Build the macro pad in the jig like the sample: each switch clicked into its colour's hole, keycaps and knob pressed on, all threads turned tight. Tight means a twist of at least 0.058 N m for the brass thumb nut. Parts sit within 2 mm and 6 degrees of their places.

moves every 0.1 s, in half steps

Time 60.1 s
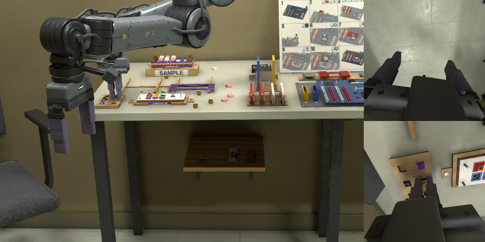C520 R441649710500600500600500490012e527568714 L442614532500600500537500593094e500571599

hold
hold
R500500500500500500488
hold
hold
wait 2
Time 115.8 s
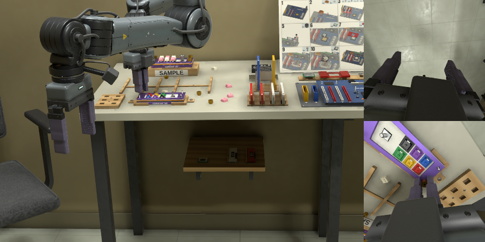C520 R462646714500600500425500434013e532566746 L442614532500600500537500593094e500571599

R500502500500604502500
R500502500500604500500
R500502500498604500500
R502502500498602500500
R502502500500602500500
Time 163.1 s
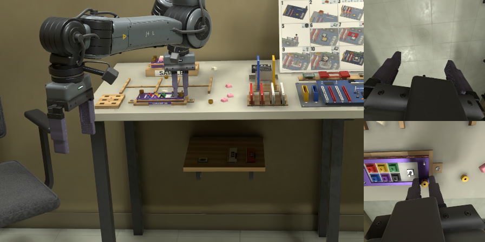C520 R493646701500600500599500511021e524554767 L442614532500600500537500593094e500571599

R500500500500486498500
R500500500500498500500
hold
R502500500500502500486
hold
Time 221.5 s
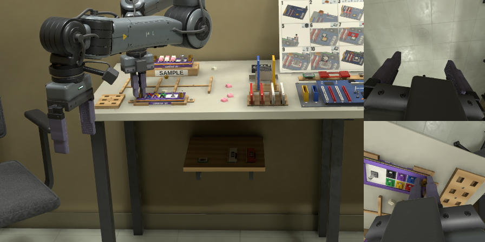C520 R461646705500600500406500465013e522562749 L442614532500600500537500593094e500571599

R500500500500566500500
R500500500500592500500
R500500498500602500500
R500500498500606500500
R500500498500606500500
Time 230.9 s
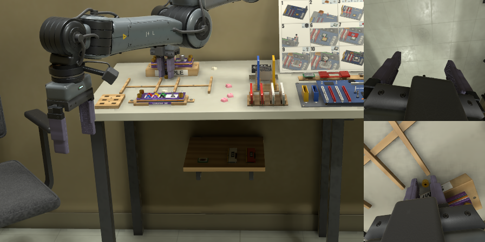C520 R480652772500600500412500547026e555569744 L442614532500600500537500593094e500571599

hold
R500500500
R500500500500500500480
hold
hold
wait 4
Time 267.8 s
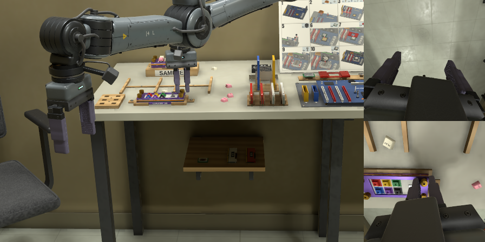C520 R495646711500600500599500510020e578567716 L442614532500600500537500593094e500571599

R501478506500498500505
R503460516500496500500
R513468548502490500500
R523486579502486500500
R528496595502482502500
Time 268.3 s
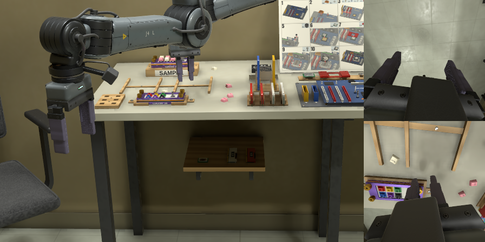C520 R498640721500600501599500517025e583566720 L442614532500600500537500593094e500571599

R528500599504480501500
R529500602506478501500
R529500604507478503500
R529500604505478503500
R529500602504476501500
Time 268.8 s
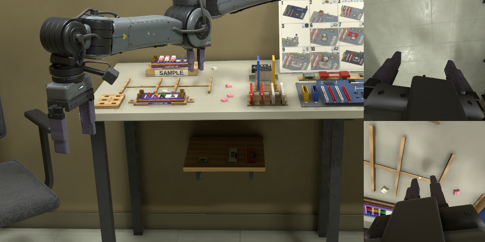C520 R507640752497600505592501540025e585563705 L442614532500600500537500593094e500571599

R527500605507476503500
R530500606507478503500
R531500602506478501500
R528500599506480501500
R527500593505482503500
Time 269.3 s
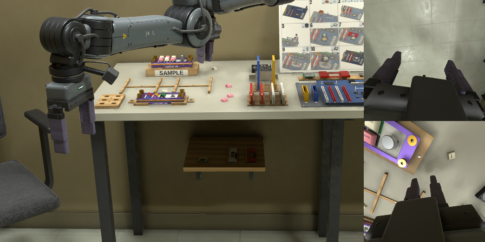C520 R516640780493599509581500559025e570567700 L442614532500600500537500593094e500571599

R525500581502484502500
R521500569502488502500
R517502562502492502500
R514508544502494500500
R509512529502496500500
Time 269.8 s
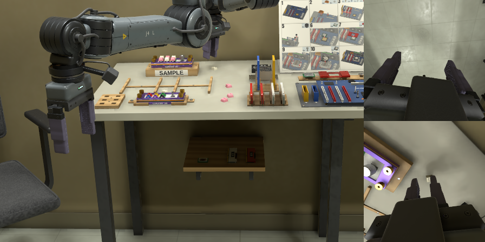C520 R521642796491599510575500566025e558570708 L442614532500600500537500593094e500571599

R505508515
hold
hold
hold
R504512501500502500500
R504524501500504500500
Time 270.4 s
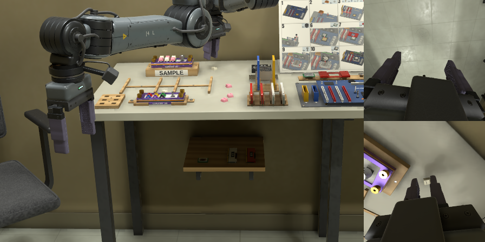C520 R522643798491599510575500566025e558571710 L442614532500600500537500593094e500571599

R504528499500504500500
R504526499
R504522499500502500500
R502518502
R500516500
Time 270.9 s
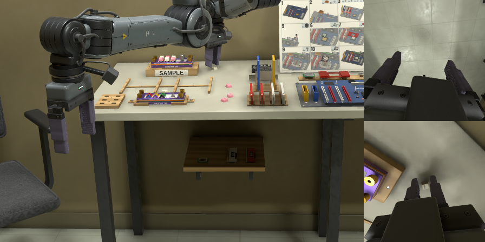C520 R523650798491599510577500564025e560571712 L442614532500600500537500593094e500571599

R498514500
R500508500
hold
hold
R500500500500500500486
hold
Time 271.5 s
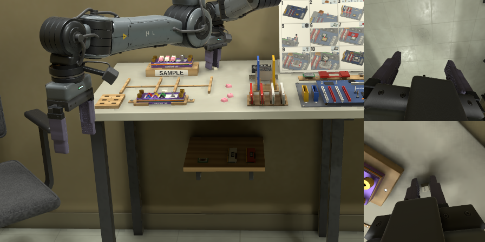C520 R523652798491599510577500564025e560571713 L442614532500600500537500593094e500571599

hold
hold
hold
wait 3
Re516500509
R498500500e535498522
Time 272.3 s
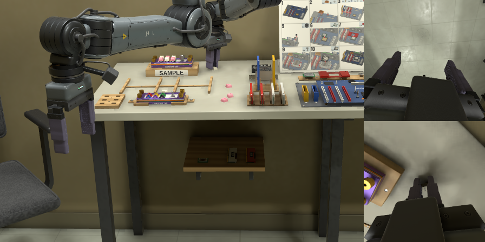C520 R522652798491599511577500564016e562571713 L442614532500600500537500593094e500571599

Re540496529
Re541494533
Re541492537
Re542492539
Re541490543
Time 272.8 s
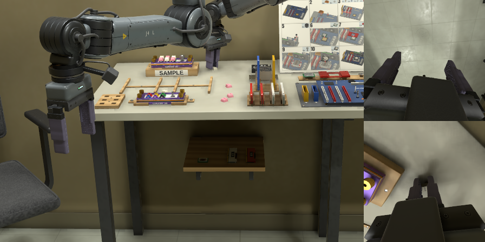C520 R522652798491599511577500564016e574569723 L442614532500600500537500593094e500571599

Re541486547
Re540482554
Re539478558
Re536474561
Re534472563
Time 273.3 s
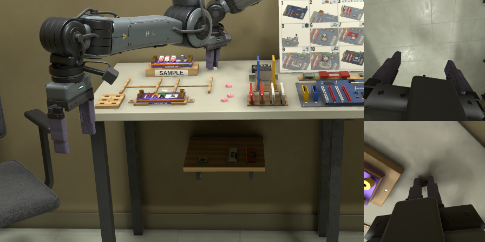C520 R522652798491599511577500564016e585563738 L442614532500600500537500593094e500571599

Re530468566
Re525464569
Re521462569
Re515460570
Re509456570
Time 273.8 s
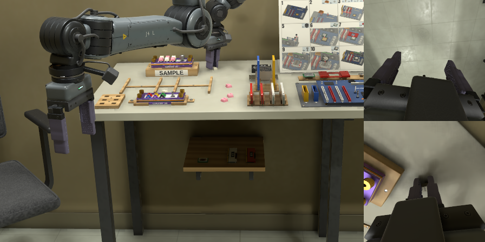C520 R522652798491599511577500564016e592553757 L442614532500600500537500593094e500571599

Re502454569
R500498500e500464553
R500494500e501482526
R500490498
R500486498
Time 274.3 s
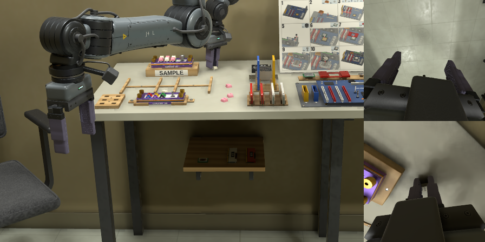C520 R522651798491599511577500564016e593546768 L442614532500600500537500593094e500571599

R500470500500490500500
R498448500500470500500e513456538
R489436486500446500500e509442551
R474434460500426500500e501448549
R461452434500416500500
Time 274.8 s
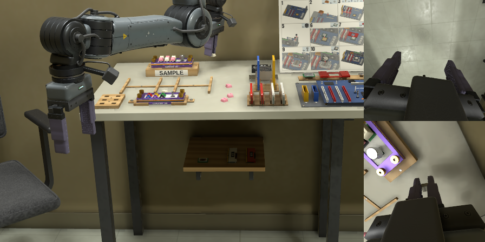C520 R520637794488599507547500588016e596535778 L442614532500600500537500593094e500571599

R455476419498410498500
R452492417498408498500
R453500421500410500500
R457502422500410500500
R460500424498408500500
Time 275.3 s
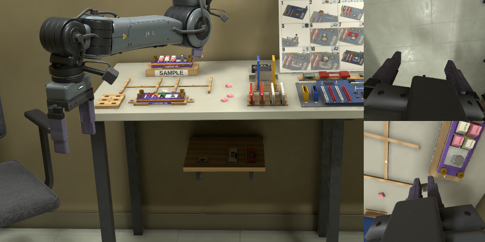C520 R508634774487599496470500595016e585537783 L442614532500600500537500593094e501571599

R460500428498408500500
R461500430500408500500
R462500428500408500500
R462500428500408500500
R463500430500410500500
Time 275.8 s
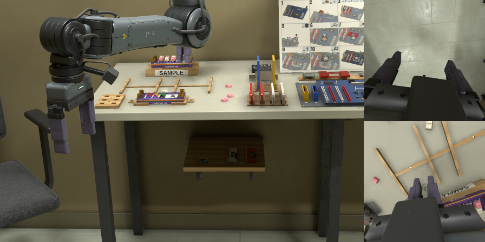C520 R496634751496599487404500527016e567546782 L442614532500600500537500593094e501571599

R460500428498408500500e398510500
R460500428500408500500e377488515
R459498432500410500500e368478510
R460500426500410498500e361474495
R457500422500408498500e356468478
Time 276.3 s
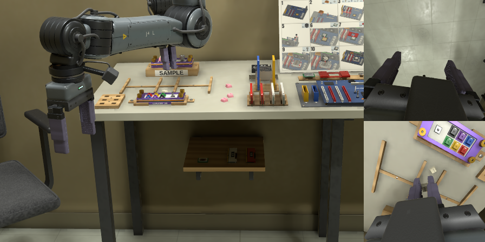C520 R484634731508599489418500442016e533544783 L442614532500600500537500593094e501571599

R456500425500414500500e365470462
R459502430500422500500e383476448
R466508439500434500500e402480443
R470518449500446500500e427488444
R479528465500460500500
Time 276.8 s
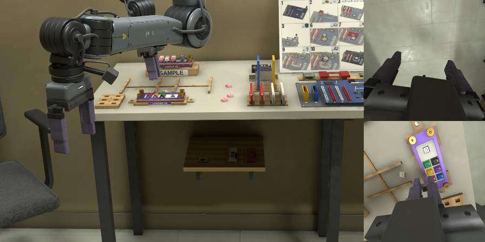C520 R474635715513599496471500404016e502538770 L442614532500600500537500593094e501571599

R491532483500474500500
R499526494500486500500
R500512500500494500500
hold
hold
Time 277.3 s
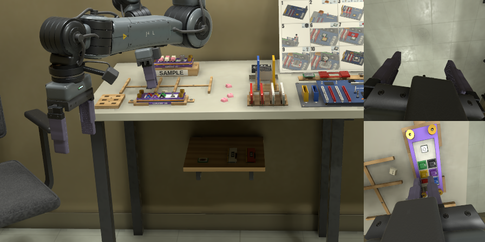C520 R471641711514599499489501401016e500539765 L442614532500600500537500593094e500571599

hold
R500508500
R500518500
R500518500
R500514500
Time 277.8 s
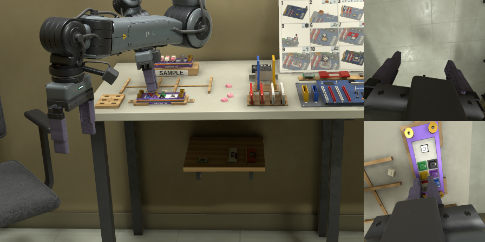C520 R471645711514599499489501401016e500540764 L442614532500600500537500593094e500571599

R500510500
hold
R500502500
R500502502
R500502500
R500500498
R500500500
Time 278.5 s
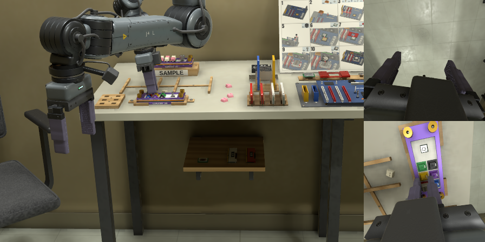C520 R471646711514599499489501401016e500541763 L442614532500600500537500593094e500571599

R502500502
hold
R502500500
R498500500
R496500501
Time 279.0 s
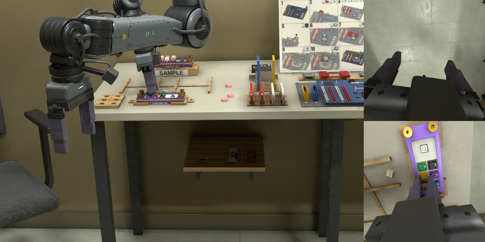C520 R471646711514599499489501401016e500541763 L442614532500600500537500593094e500571599

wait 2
R498500500
R500502500
R504510501
R506516501
R508518501
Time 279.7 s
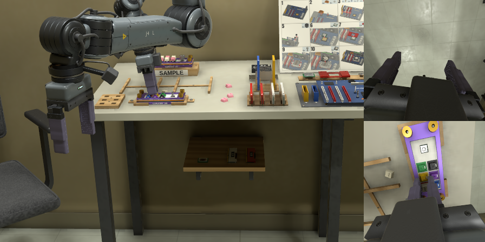C520 R471647711514599499489500401016e500541763 L441614532500600500537500593094e500571599

R511518502500500500500
R514522501
R517528503
hold
R517524503
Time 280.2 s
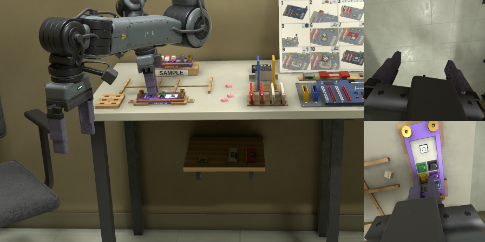C520 R471647711512599498489499401016e501541764 L441614532500600500537500593094e500571599

R509508502
R502494500
R500490500
hold
hold
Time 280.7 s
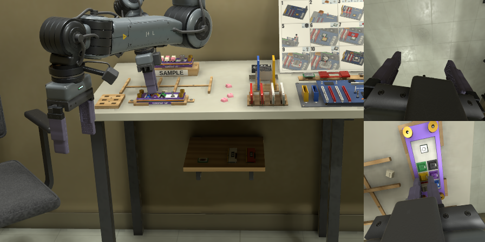C520 R471646711514599499489500401016e500541763 L442614532500600500537500593094e500571599

R500498500500500500510
R500498500500500500505
hold
hold
hold
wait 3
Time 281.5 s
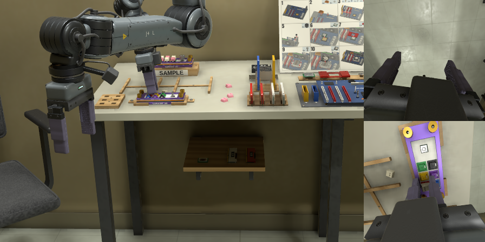C520 R471646711514599499489500401021e500541763 L442614532500600500537500593094e500571599

R504482499500504500504
R514464497500508500500
R542470494500518500500
R573486489500528500500
R592496483500534498500
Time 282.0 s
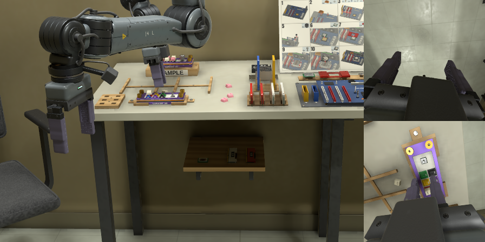C520 R480640710513599497476500403025e506541769 L441614532500600500537500593094e500571599

R596500480500540500500
R594502481500544500500
R596502482500544500500
R592500483500542500500
R590500483498540500500
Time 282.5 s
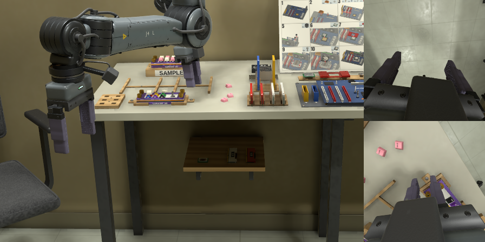C520 R507640704511599492439500421025e524547776 L442614532500600500537500593094e500571599

R581500485498536500500
R573502487500530498500
R561502489500522498500
R551504491500516500500e532498510
R539508493500512500500
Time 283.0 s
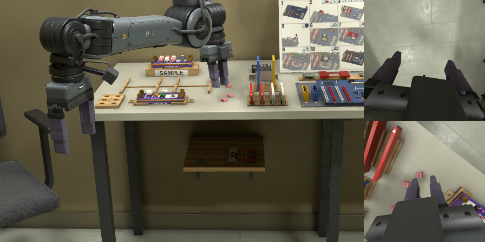C520 R526640700509599489420500439025e538548780 L442614532500600500537500593094e500571599

R528512495500508500500
R514508497
hold
hold
hold
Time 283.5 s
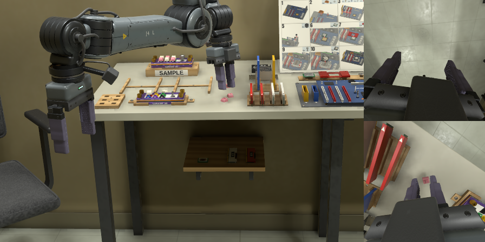C520 R530642699508599489418500442025e541549780 L442614532500600500537500593094e500571599

hold
R500514500
R500528500
R500528500500498500500
R500524498
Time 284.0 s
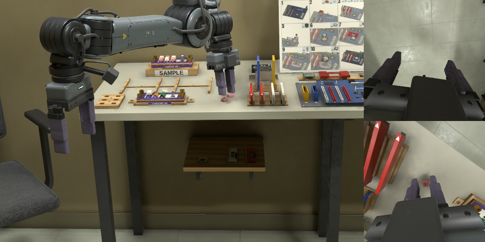C520 R530646699508599489419500442025e541549779 L442614532500600500537500593094e500571599

R500522498
R500520500
R500518502
R500514500
R500508500
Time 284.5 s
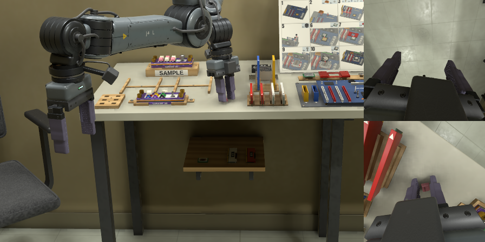C520 R529652699508599489419500442025e540551777 L442614532500600500537500593094e500571599

hold
R500500500
hold
R500500500500500500487
hold
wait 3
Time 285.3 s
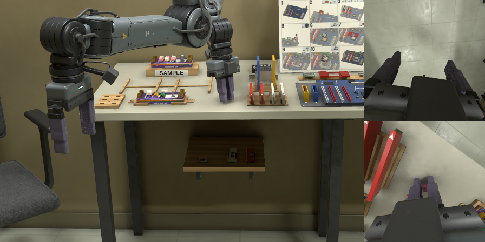C520 R529652699508599489419500442016e540551777 L442614532500600500537500593094e500571599

hold
hold
R500500500500500500495
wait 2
R500496500
R500492500
R500486500
R500480500500498500500
R496466501500492500500
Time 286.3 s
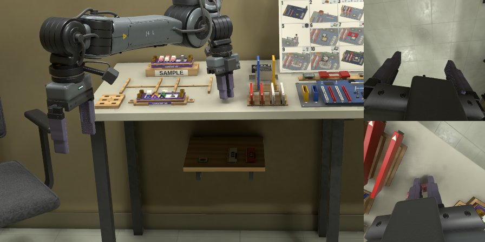C520 R529649699508599489419500441016e540550778 L442614532500600500537500593094e500571599

R486452503500484500500
R456456504500476500500
R426470505500470500500
R408484507502466500500
R404494508502462500500e418490474
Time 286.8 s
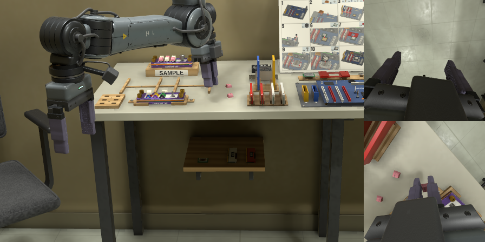C520 R515639701510599491436500424016e529548776 L442614532500600500537500593094e500571599

R404500509500460500500
R404500509500460500500
R408500509500462500500
R412500506500464500500
R418500507500468500500
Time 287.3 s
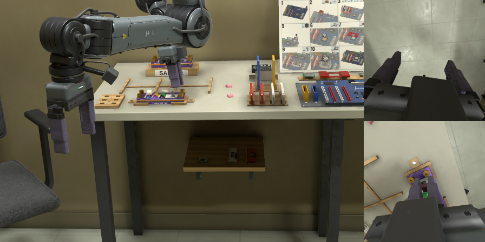C520 R489639704513599496468500405016e509544769 L442614532500600500537500593094e501571599

R426500507500474500500
R438500505500480500500
R448502503500484502500
R462508503500488502500
R474512503500494500500
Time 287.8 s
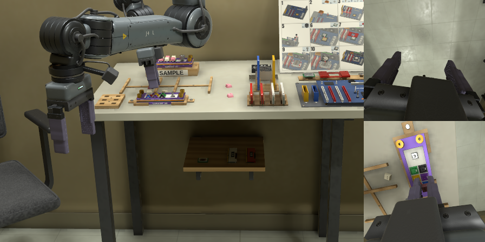C520 R473640705514599498486500401016e500541763 L442614532500600500537500593094e501571599

R486508503500498500500
hold
hold
hold
R502510498
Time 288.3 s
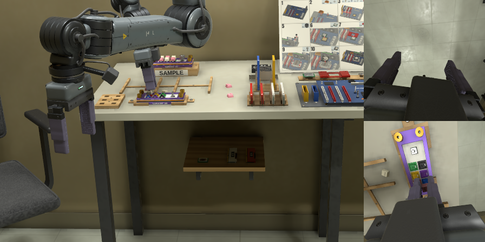C520 R471641706514599498488500401016e499541762 L442614532500600500537500593094e500571599

R502518498
R502518500
R500514502
R500510500
hold
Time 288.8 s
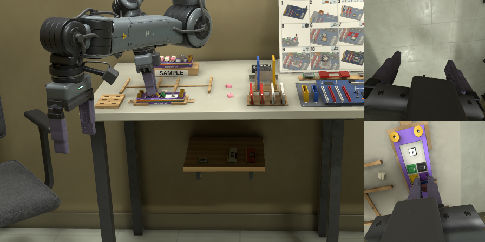C520 R471645706514599498488500401016e499542760 L442614532500600500537500593094e500571599

R500502500
R500502502
R500502500
R500502498
R500502500
R502502502
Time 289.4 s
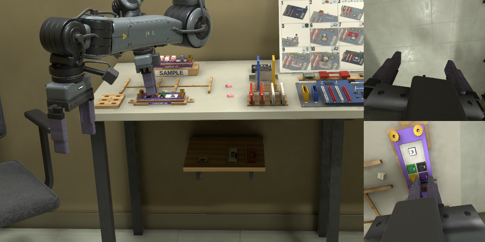C520 R471646706514599498488500401016e499542760 L442614532500600500537500593094e500571599

hold
R502500500
R500500500
R498500500
R496500501
hold
